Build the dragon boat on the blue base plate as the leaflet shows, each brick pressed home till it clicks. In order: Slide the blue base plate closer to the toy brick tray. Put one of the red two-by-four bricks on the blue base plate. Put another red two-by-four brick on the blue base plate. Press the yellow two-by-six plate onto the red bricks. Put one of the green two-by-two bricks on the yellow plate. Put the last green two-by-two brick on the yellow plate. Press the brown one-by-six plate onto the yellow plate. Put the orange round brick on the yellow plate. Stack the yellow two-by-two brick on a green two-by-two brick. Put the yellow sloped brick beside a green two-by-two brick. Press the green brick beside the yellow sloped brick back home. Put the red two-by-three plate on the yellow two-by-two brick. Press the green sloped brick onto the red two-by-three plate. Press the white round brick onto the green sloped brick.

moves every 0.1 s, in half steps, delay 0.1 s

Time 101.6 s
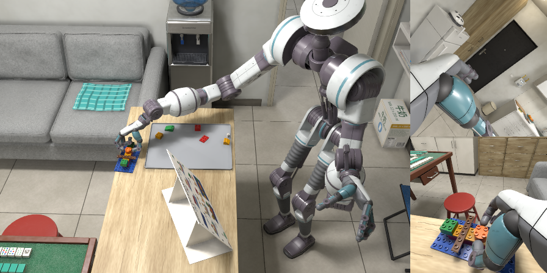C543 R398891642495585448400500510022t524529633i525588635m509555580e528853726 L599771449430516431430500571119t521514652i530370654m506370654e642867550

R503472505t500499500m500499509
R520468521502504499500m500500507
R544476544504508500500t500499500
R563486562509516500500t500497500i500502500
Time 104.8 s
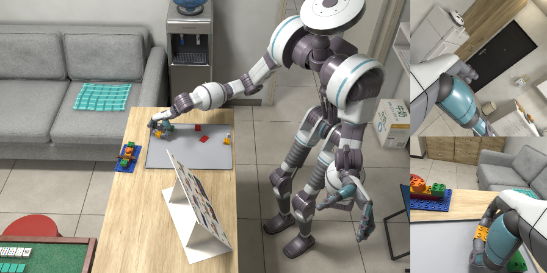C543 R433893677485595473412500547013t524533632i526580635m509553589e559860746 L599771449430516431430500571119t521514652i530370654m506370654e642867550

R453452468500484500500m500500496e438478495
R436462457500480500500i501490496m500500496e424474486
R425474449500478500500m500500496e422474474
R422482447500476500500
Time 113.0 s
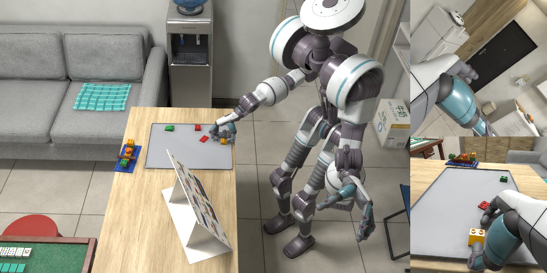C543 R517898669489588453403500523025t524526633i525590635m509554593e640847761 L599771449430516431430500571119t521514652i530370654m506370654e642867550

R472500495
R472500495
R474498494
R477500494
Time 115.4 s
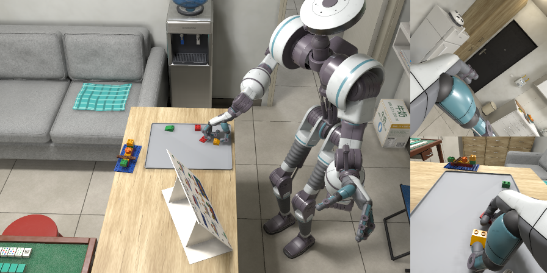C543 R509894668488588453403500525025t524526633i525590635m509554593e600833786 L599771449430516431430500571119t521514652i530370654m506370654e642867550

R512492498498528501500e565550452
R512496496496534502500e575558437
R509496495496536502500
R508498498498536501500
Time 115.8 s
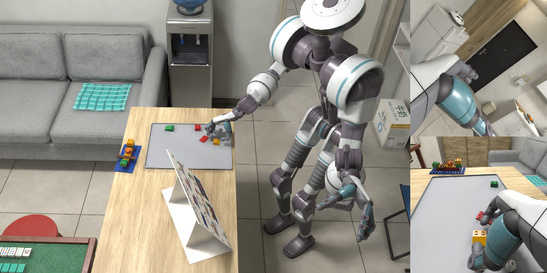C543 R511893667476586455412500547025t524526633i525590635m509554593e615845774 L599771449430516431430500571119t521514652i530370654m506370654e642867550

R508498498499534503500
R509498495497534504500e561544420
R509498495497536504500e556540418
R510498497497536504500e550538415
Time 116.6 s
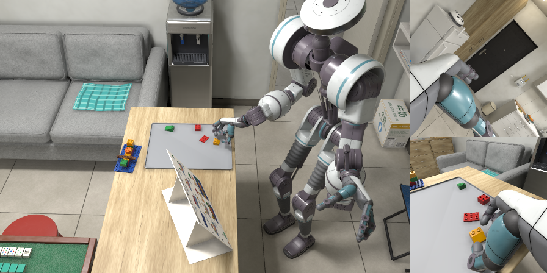C543 R514892667453583472449500586025t524526633i525590635m509554593e633861743 L599771449430516431430500571119t521514652i530370654m506370654e642867550

R506496494499534503500e478526459
R507498496499536503500e480526454
R507498496499536503500e496526437
R506498494499534503500e509526423
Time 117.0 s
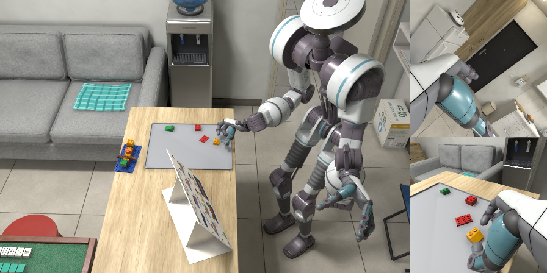C543 R516891667444582484473501596025t524526633i525590635m509554593e630867732 L599771449430516431430500571119t521514652i530370654m506370654e643867550

R506498494502534504500e511524419
R506498494502536504500e501522425
R506500494499536503500e481520444
R506500494499532503500e464518463
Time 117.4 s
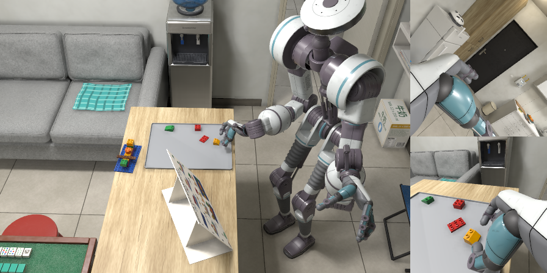C543 R517890666440580499499501600025t524526633i525590635m509554593e630871717 L599771449430516431430500571119t521514652i530370654m506370654e642867550

R504502498502528504500e460516476
R502506499501520502500e465512485
R497506499500512500500e474508494
hold
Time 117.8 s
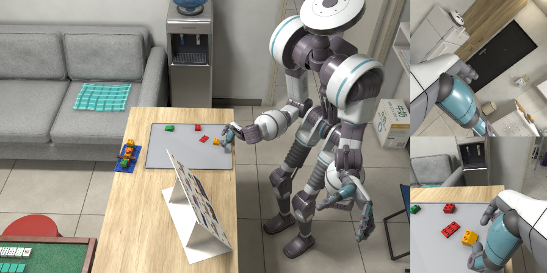C543 R518891666439579509515501599025t524526633i525590635m509554593e624874713 L599771449430516431430500571119t521514652i530370654m506370654e642867550

R500500500502502499500
R501502502
R500502500500500500500
hold
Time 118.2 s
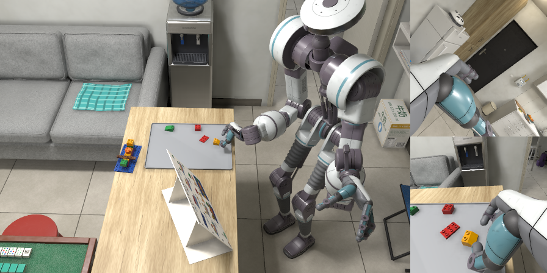C543 R518891666439579510516500599025t524526633i525590635m509554593e623874713 L599771449430516431430500571119t521514652i530370654m506370654e642867550

R496504502
R489516506e510498490
R481526508e510500490
R476532506e496502497
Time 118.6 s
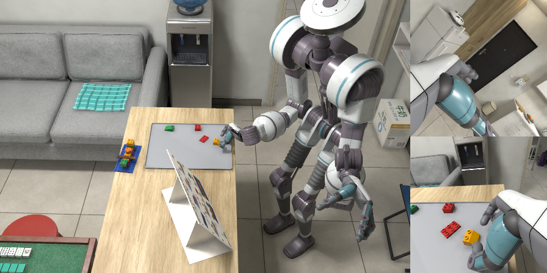C543 R515895667439579510516500599025t524526633i525590635m509554593e624874711 L599771449430516431430500571119t521514652i530370654m506370654e642867550

R475532504t500503500i500497500
R481526503t500505500i501495500
R489518501i501495500
R496506500t500503500i501495500
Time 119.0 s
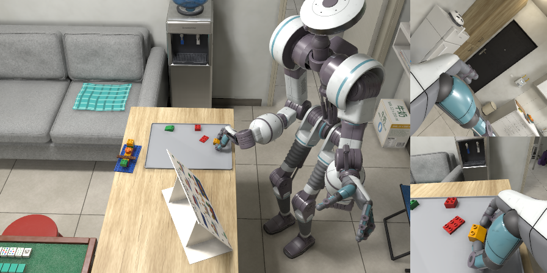C543 R511900667439579510516500599019t525530633i526585635m509554593e622874711 L599771449430516431430500571119t521514652i530370654m506370654e642867550

Rt499502500i500495500
Rt499502500i500495500
Rt499503500i500495500
R498500501t499500500i500499500
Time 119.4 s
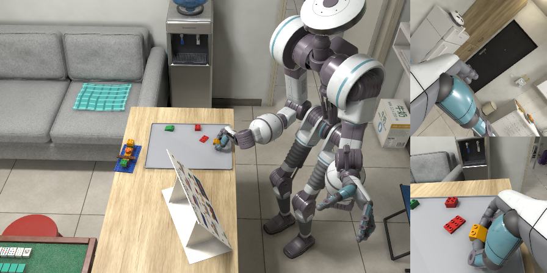C543 R511900668439579510516500599015t525531633i526580635m509554593e622874711 L599771449430516431430500571119t521514652i530370654m506370654e643867550

R498486501t499503499i500497498m500500497
R489468497500498500500t500506498i501494497m500499496
R471454488500494500500t500505499i501495498m500499496e463508495
R448452480500488500500t500501499i500498499m500500496e444512496
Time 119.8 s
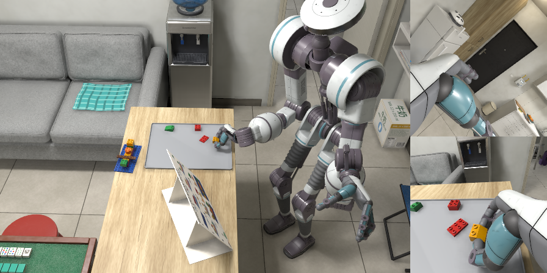C543 R508894666439579508514500599013t525533633i526580635m509553589e619875710 L599771449430516431430500571119t521514652i530370654m506370654e642867550

R429462472500478500500m500500496e432510505
R418472469500468500500m500500496e429506515
R418482469500464500500i501496499m500500496e430504526
R419488471500462500500t500502499i501495498m500500496e433500531
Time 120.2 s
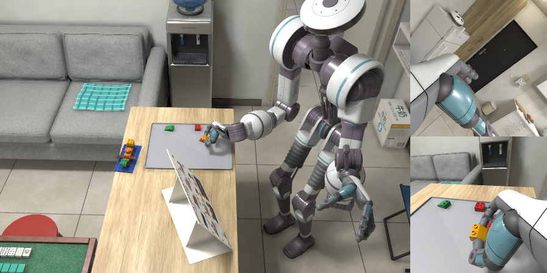C543 R491887660439579496493500600014t525533632i526581635m509553584e603877713 L599771449430516431430500571119t521514652i530370654m506370654e642867550

R418492469498462501500t500503499m500500496e434496533
R418492469498462501500t500504499i501494498m500501497e434492533
R418496469498462501500t500504498i501493497e432490534
R416496470498462501500t500505498m500502498e430486535
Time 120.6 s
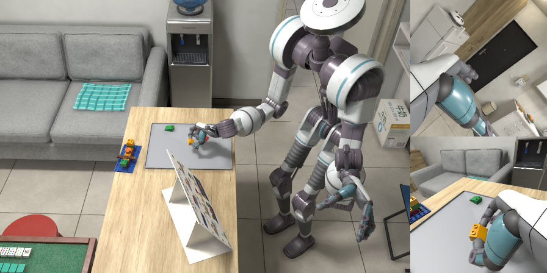C543 R473886652443579479466500594013t525534633i526581635m509554580e588876719 L599771449430516431430500571119t521514652i530370654m506370654e642867550

R416496470498462501500e430484535
R416496470497462499500e428480534
R416496470499462498500e427478532
R415494468498462501500e424474532
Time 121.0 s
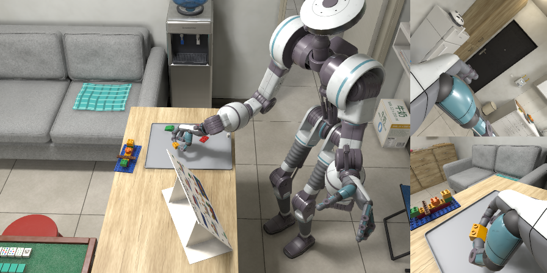C543 R457885645450579466444500583014t525534633i526581635m509556579e576873724 L599771449430516431430500571119t521514652i530370654m506370654e642867550

R415496468498462501500e424470532
R416496470498462501500e423468530
R416496470498462501500e421464526
R415498468497462499500e421460522
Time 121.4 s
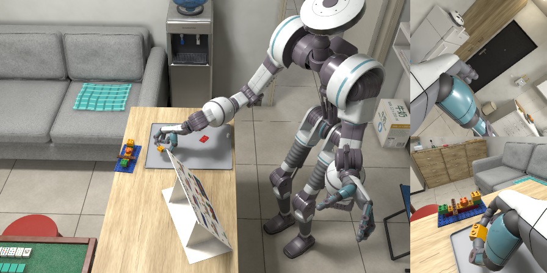C543 R439884638461579454423500564014t525534633i526581635m509556579e559867730 L599771449430516431430500571119t521514652i530370654m506370654e642867550

R413494469497462499500e418456517
R415496468497462499500e416454513
R415500468498464501500e415450507
R412496468498464501500e413446499
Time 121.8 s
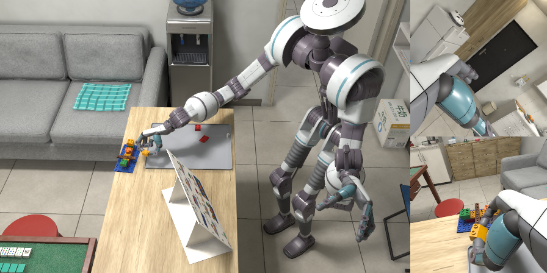C543 R421883630476579444409500540014t525534633i526581635m509556579e541858733 L599771449430516431430500571119t521514652i530370654m506370654e642867550

R411496468499464498500
R411502470499468498500
R416502470498476501500
R432510475498486501500
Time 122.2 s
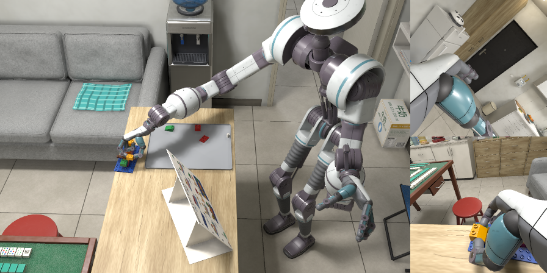C543 R400882622492579440401501515014t525534633i526581635m509556579e518844728 L599771449430516431430500571119t521514652i530370654m506370654e642867550

R462520484498494501500
R485524492
Rt501503499
Rt501501499i501496498
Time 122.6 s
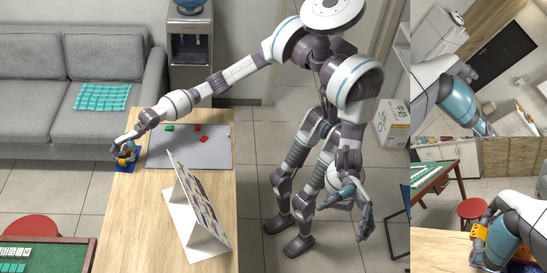C543 R394886619493579439401500512014t525534633i526581635m509556579e515843723 L599771449430516431430500571119t521514652i530370654m506370654e642867550

Rt500499500i500497499
hold
Rm500500501
Rt500503499i501495499
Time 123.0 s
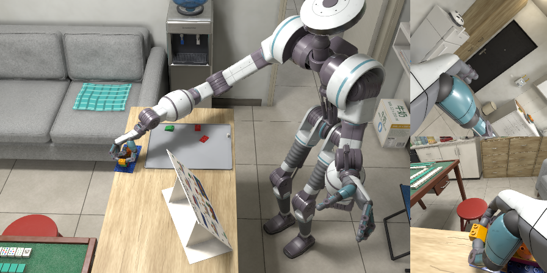C543 R394886619493579439401500512015t525532633i526581635m509556579e515843723 L599771449430516431430500571119t521514652i530370654m506370654e642867550

R499508498
R498514496500502500500
R499516498
R499512498
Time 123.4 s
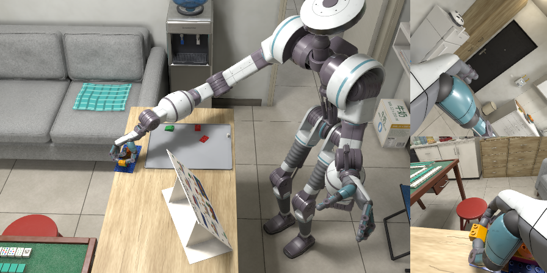C543 R394888619492579439401500513015t525533633i526581635m509556579e515844722 L599771449430516431430500571119t521514652i530370654m506370654e642867550

Rt500503499
hold
hold
R501506502t500504499i501494498
R499508503t500505498i501493497m500500499
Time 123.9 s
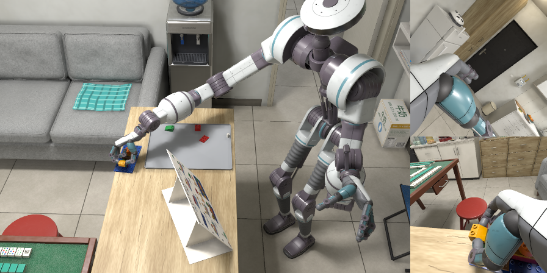C543 R394888619492579439401500513014t526533633i526580635m509556579e516844721 L599771449430516431430500571119t521514652i530370654m506370654e642867550

R500510504t500506498i501492497
Rt499507497i501492497
hold
hold
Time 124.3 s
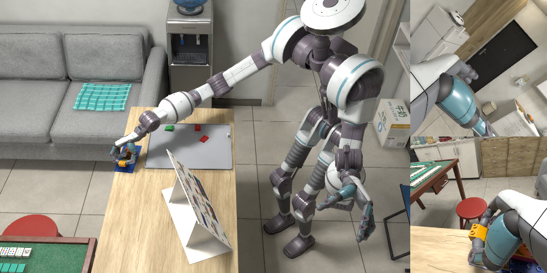C543 R394889619492579439401500513014t526534633i526580635m509556579e516844721 L599771449430516431430500571119t521514652i530370654m506370654e643867550

R501508502
hold
R499510503
hold
R499510503
hold
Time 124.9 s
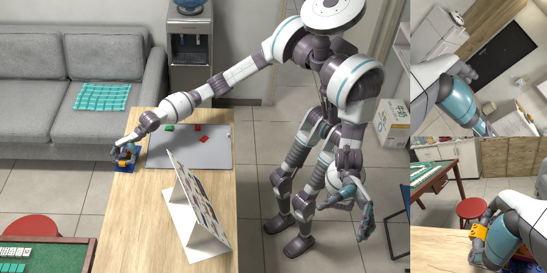C543 R394889619492579439401500513014t526534633i526580635m509556579e516844721 L599771449430516431430500571119t521514652i530370654m506370654e643867550

hold
R500510504
R500512504
hold
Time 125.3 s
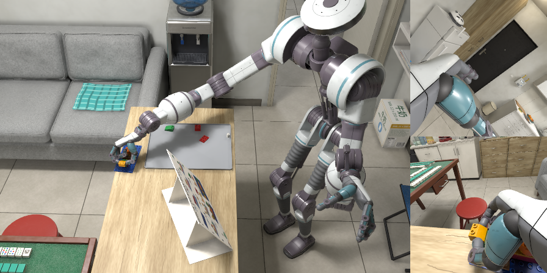C543 R394889619492579439401500513014t526534633i526580635m509556579e516844721 L599771449430516431430500571119t521514652i530370654m506370654e643867550

hold
R500512504
Re498496505
hold
hold
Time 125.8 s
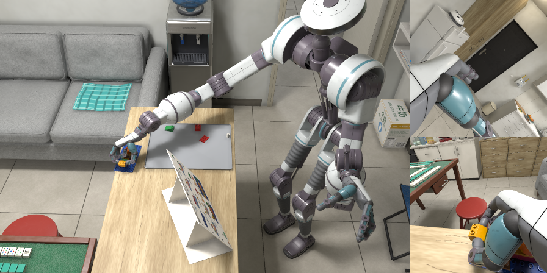C543 R394890619492579439401500513014t526534633i526580635m509556579e516844722 L600771449430516431430500571119t521514652i530370654m506370654e643867550

R501508502
R501504502t499505499i501493498
R500502500t499502499i500498499
R500500500t500499500i500501500
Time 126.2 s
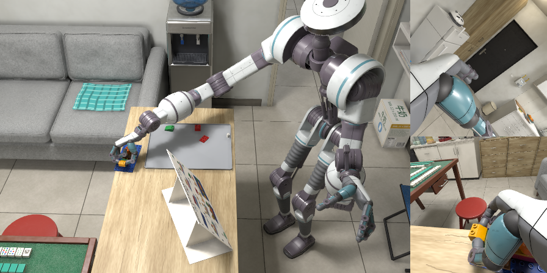C543 R394889620492579439401500513014t526534633i526581635m509556579e516844722 L599771449430516431430500571119t521514652i530370654m506370654e642867550

hold
Rt500499500
Rt500499500i500501500
Rt501497500i500503500
Rt500493501i499507500m500499504
Rt499495500m500500507
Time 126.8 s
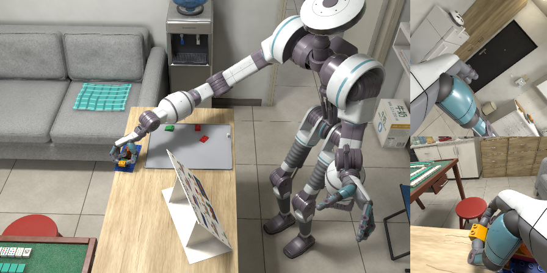C543 R394889620492579439401500513019t527531633i526584635m509556579e516844722 L599771449430516431430500571119t521514652i530370654m506370654e642867550

Rt498499500i499503500m500500507
R501490502m500500508
R501476502502500499500m500500506
R500474504511500499500m500499505
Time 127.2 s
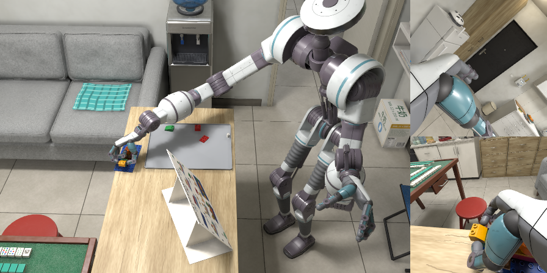C543 R394888620492579439401500513024t525528634i525589635m509555588e515843723 L599771449430516431430500571119t521514652i530370654m506370654e642867550

R500484504520500499500m500499503
R500492504525500496500
R501494506529500496500t499501500i500499500
R500492504530500497500t500504500i501495500
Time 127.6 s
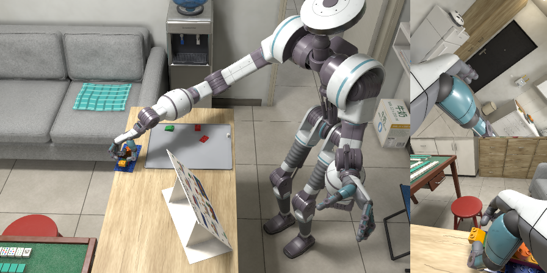C543 R395885621494586449401500513023t525528633i525589635m509554592e513841722 L599771449430516431430500571119t521514652i530370654m506370654e642867550

R502494504529500496500t500508500i501492500
R500494504529502496500t500510500i501490500
R501494506531502495500t500509500i501490500
R502496504531500495500i501495500
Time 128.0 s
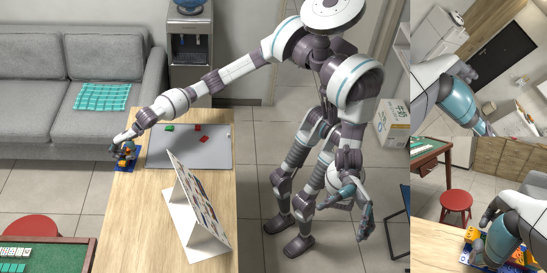C543 R395884623496596472401500514009t524537634i526579636m509554592e506836716 L599771449430516431430500571119t521514652i530370654m506370654e642867550

R500496504532500496500t500504500i501495500
R500500504528500497500t499505500
R502500504523500497500t500496499i500497499
R499506503517500498500t500498500i500499500
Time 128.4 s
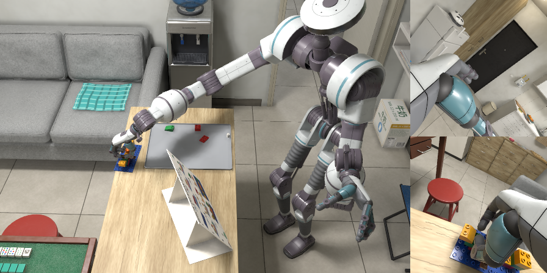C543 R395883625499600491401500514001t524542634i527573636m509554592e503833711 L599771449430516431430500571119t521514652i530370654m506370654e642867550

R500516500511500499500t500501500e492492486
R500514500t500502499i500499499
Rt501505498i501495498m500500498
Rt500503500i500499500m500500501
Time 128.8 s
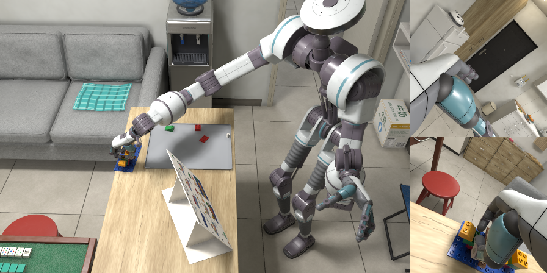C543 R395885626499600500401499514001t524542633i527572635m509554592e501832708 L599771449430516431430500571119t521514652i530370654m506370654e642867550

Rt500502500i500499500m499500500
Rt499500501i499502501m500500501
R500508500
R501516502
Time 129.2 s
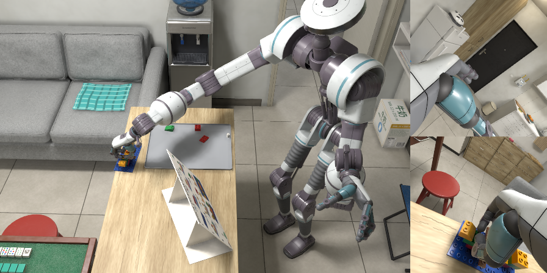C543 R395886626500600500401500514000t524545633i527571635m509554592e501832708 L599771449430516431430500571119t521514652i530370654m506370654e642867550

R502516504501500497500
R501510502i500501500
R501508502500500500500
R500512504i500501501
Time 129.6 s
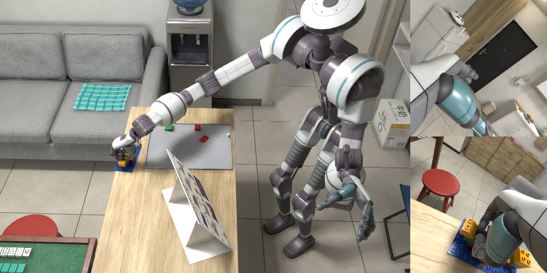C543 R396888626500600500401500514000t524545633i527571635m509554592e502833708 L599771449430516431430500571119t521514652i530370654m506370654e643867550

hold
Rt501500501
Ri499502502
hold
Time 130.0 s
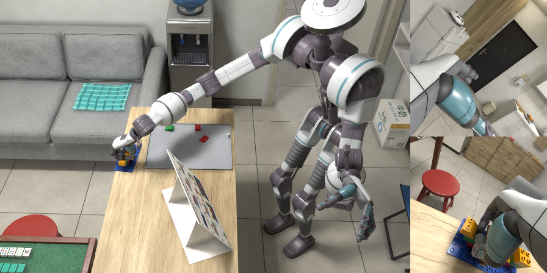C543 R395888627500600500401500514000t524545633i527571634m509554592e502833708 L599771449430516431430500571119t521514652i530370654m506370654e643867550

Rt501498501i499504502
R500504500t501493501i499508502
R500498500t501488502i498513502
R506484503t500487502i498514502
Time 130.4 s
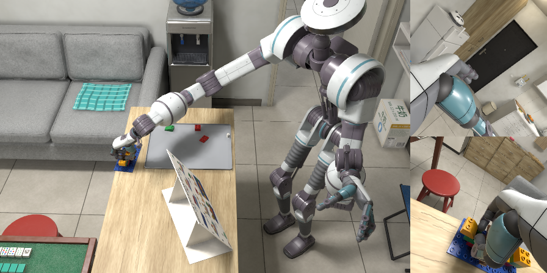C543 R396888627500600500401500514006t525539634i526577635m509554592e502833708 L599771449430516431430500571119t521514652i530370654m506370654e643867550

R515472508t500497500i499506501
R540474519500502500500t499501499i500499500
R571488535500506500500t499499499i500499499
R590500545500510500500t500494499i500504499e533516575
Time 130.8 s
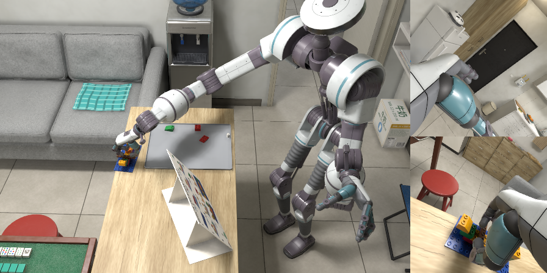C543 R404883631500600500401500516013t524535634i525583636m509554592e505834717 L599771449430516431430500571119t521514652i530370654m506370654e643867550

R595502547499514498500t500491500i499508499e535514574
R597504546501514497500e538514566
R597506546501516497500e540514562
R597504546501516497500e541510560
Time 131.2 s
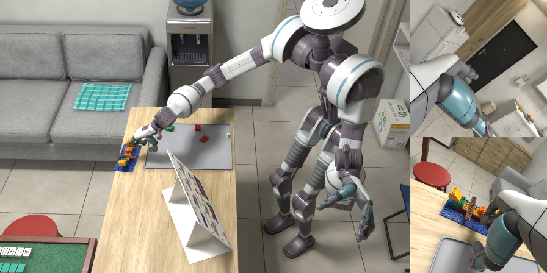C543 R425884641499600499404499527026t524526634i525591635m509554592e514837733 L599771449430516431430500571119t521514652i530370654m506370654e643867550

R598506547501516497500e540508558
R598506547501516497500
R598508547503516496500
R595506547504514498500
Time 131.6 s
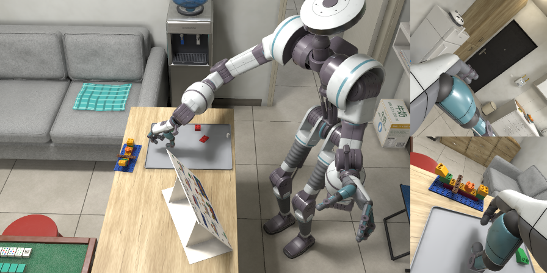C543 R446885651499600499408500538026t524526634i525591635m509554592e524839745 L599771449430516431430500571119t521514652i530370654m506370654e643867550

R595506547502514499500e541500551
R598506547501516497500e541498551
R598506547501516497500e543498547
R597508546502516499500e546498543
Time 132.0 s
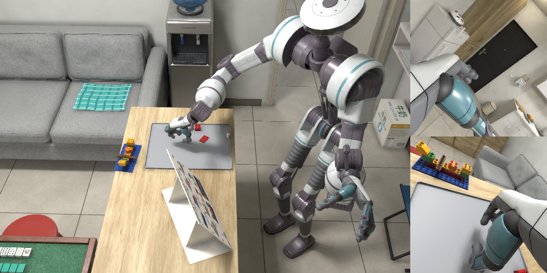C543 R467886661499600499412500548026t524526634i525591635m509554592e533839757 L599771449430516431430500571119t521514652i530370654m506370654e643867550

R597510546502516499500e547498541
R594514545501514497500e545498542
R586518542503510496500e544496540
R564522531504506498500e536496529
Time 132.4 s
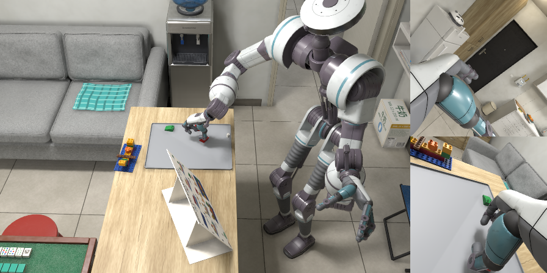C543 R488889671499600499417500556026t524526634i525591635m509554592e544838766 L599771449430516431430500571119t521514652i530370654m506370654e643867550

R540524519502504499500e525498516
R521522509
hold
hold
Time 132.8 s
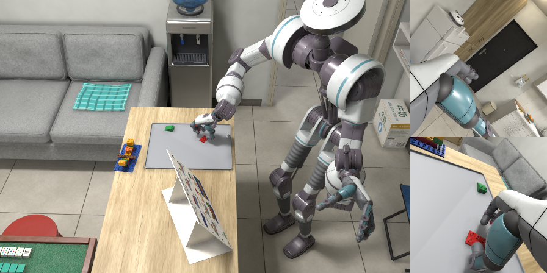C543 R493892673500600500418500558026t524526634i525591635m509554592e547838769 L599771449430516431430500571119t521514652i530370654m506370654e642867550

hold
R503512501
R502524499
R502530499
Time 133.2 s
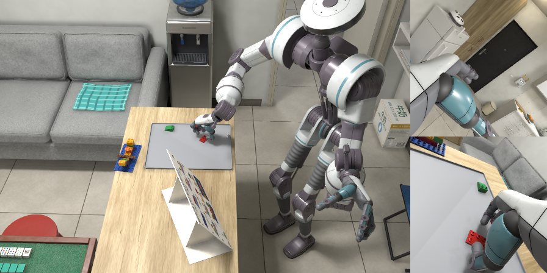C543 R493895673500600500418500558026t524526634i525591635m509554592e548839768 L599771449430516431430500571119t521514652i530370654m506370654e643867550

R502530499
R502526499499500498500
R500518500
R500508500
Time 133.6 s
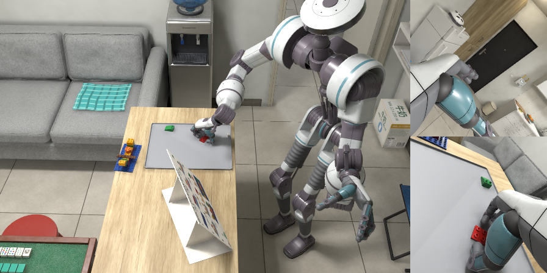C543 R493900673500600500418500558026t524526634i525590634m509554592e549840768 L599771449430516431430500571119t521514652i530370654m506370654e642867550

Ri500500501
hold
Rt500502499i500499501
Rt500505500i500496501
Rt500505500
